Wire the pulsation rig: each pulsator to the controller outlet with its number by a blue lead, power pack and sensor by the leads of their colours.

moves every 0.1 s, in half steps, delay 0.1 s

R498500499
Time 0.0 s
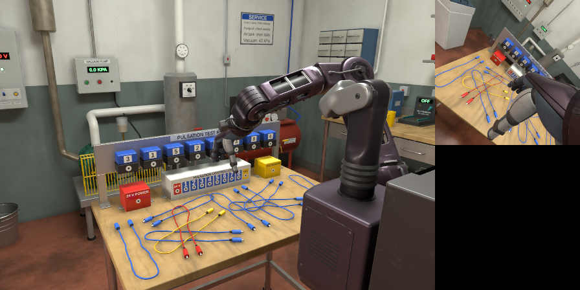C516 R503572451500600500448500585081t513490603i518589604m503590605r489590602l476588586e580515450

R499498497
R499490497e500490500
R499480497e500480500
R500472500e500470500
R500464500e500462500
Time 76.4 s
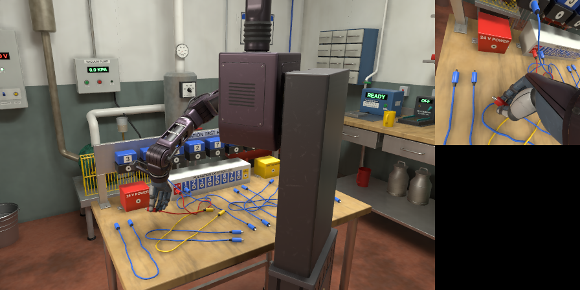C516 R444626493475592469527538589008t514525605i519546606m504546606r489542602l477539592e484547532

R484520526501568502500e470478475
R479530533503566500500e481494477
R477536537500562500500e491516477
R477538539500552500500
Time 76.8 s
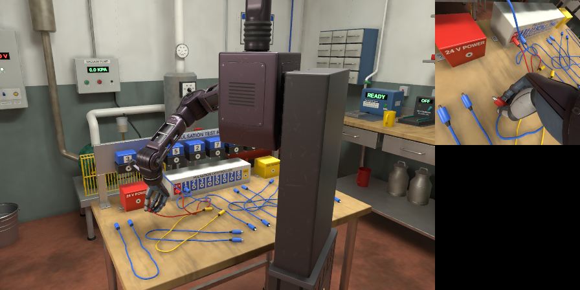C516 R440631500463592485566537565008t514525605i519546606m504546606r489542602l477539592e480546527

R476532542500540500500
R480520534500524500500
R484510526500510500500
R491504514
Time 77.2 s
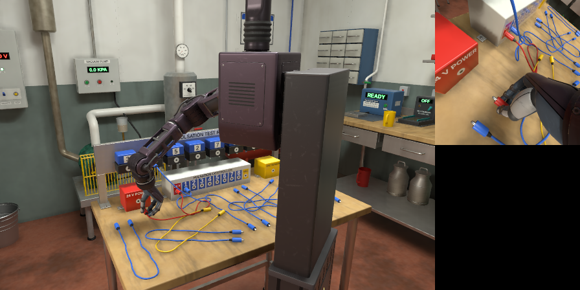C516 R435637509461592494580537546008t514525605i519546606m504546606r489542602l477539592e480550524

R495502506501500502500
hold
hold
hold
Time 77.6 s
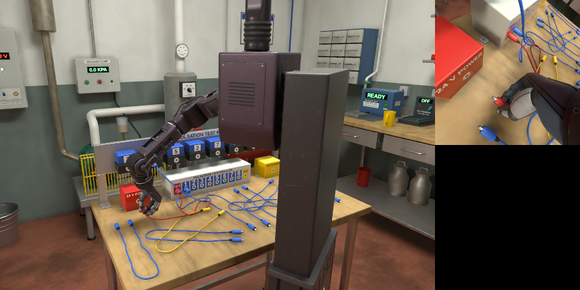C516 R434638511460592495580538546008t514525605i519546606m504546606r489542602l477539592e480551524

hold
R498498504
R494498512
R489498525499498498500
R484498536499496498500
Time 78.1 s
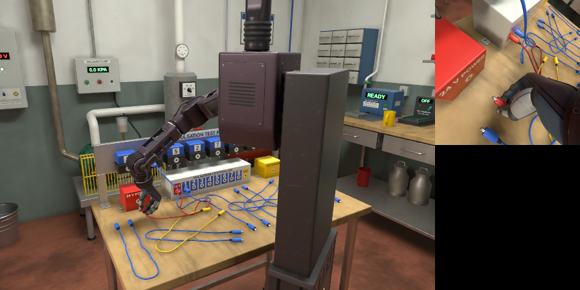C516 R432638514461592494580537547008t514525605i519546606m504546606r489542602l477539592e480550524

R482498543497494500500
R482498543497494500500
R484498536499496498500
R487498527
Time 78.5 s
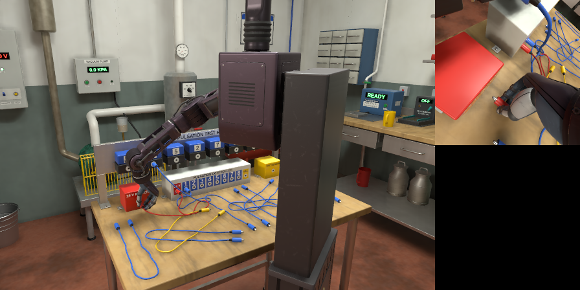C516 R429638523462592491579537549008t514525605i519546606m504546606r489542602l477539592e480551524

R489498518
R492500513
R494500509
hold
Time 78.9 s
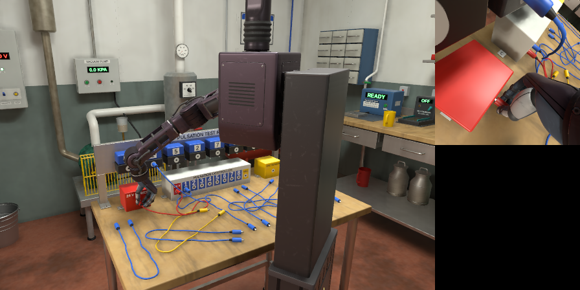C516 R427638526462592491579537549008t514525605i519546606m504546606r489542602l477539592e480551523

hold
R497498502t501526490i498484494m500491496r501497499
Rt504537482i497478490m500488494r501495498
R496496505t504540478i496475488m501486493
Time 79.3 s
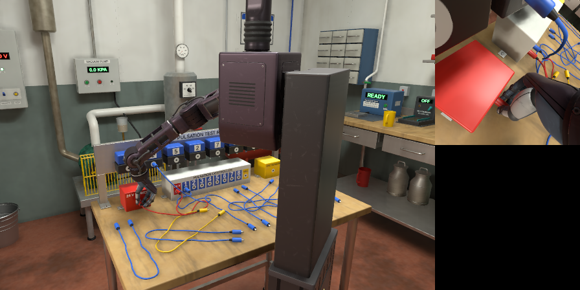C516 R427638526462592491579537549008t514525605i521546607m503546606r490542603l477539592e479552522

R493496508t505541477
R491496509t505542477i496474487m504486493r501495497
R490496510
R486496515
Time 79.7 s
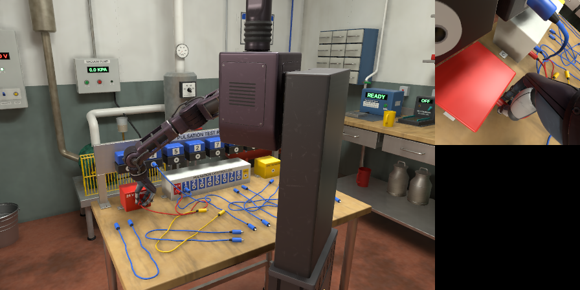C516 R426637526462592491579537549007t513526605i518546607m500545606r490540602l477539592e479552521

R484496519
R483496520501500502500
R482496523
R484498519t506542477i497472486m504484492r501496498
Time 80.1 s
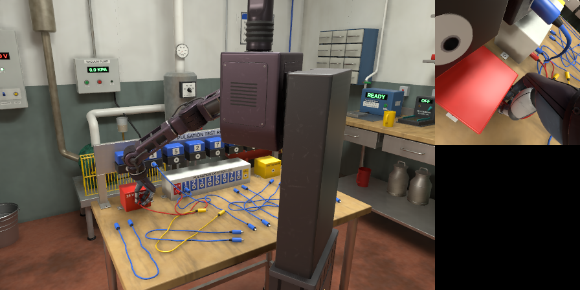C516 R425637528463592490579537549007t511527605i518547607m500546607r490542602l477539592e478552519

R486498518
R487496519
R487496517
R493498508
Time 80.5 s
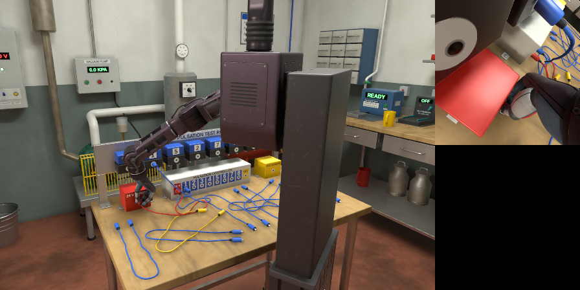C516 R425638528463592490579537549007t510527605i518547607m503547608r490543603l477539592e478553519

R500498500
R504498492
R508498487
R508498487
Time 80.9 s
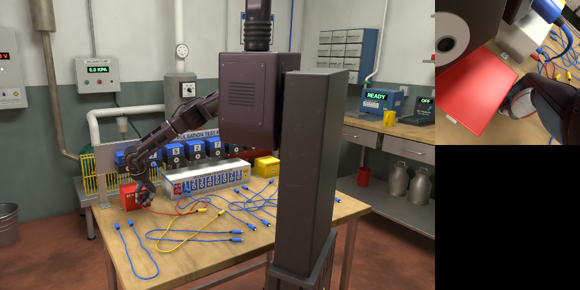C516 R426638528462592491578537549007t512526605i518546607m504546608r490542602l477539592e479551522

hold
hold
hold
R502498496500500500500
hold
